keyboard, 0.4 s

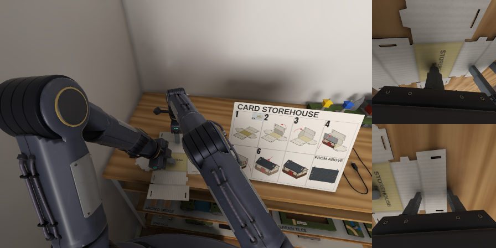R -37 634 534, 0 100 -3, 4 3 100, 60. L -58 636 392, 47 86 19, 6 -24 97, 0. Base. Camera 653, 0 72 69, 100 0 0

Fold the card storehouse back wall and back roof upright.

R> f6 s1 x1
